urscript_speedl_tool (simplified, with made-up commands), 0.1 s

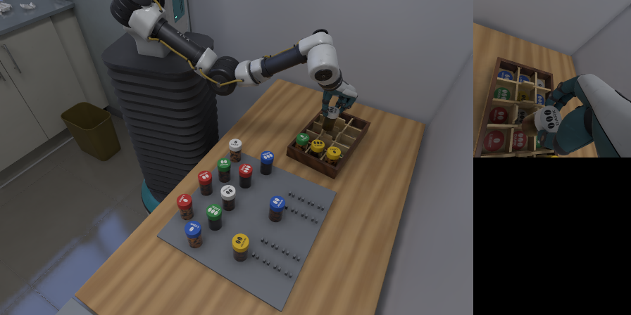R 302 589 767, -1 100 0, 88 0 47, 35, tips 15 21 124, 24 71 125, 6 71 126, -10 42 56, -22 42 51. Base. Camera 757, 0 72 69, 100 0 0

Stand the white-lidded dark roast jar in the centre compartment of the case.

speedl(in_tool([0.022, 0.074, -0.001, 0.00, 0.00, 0.00]), a=5)
rq_move(202)
set_thumb([0.000, 0.000, 0.000])
set_index([0.000, 0.000, 0.000])
set_middle([0.000, 0.000, 0.000])
set_ring([0.000, 0.000, 0.000])
set_little([0.000, 0.000, 0.000])
set_base([0.000, 0.000, 0.00])
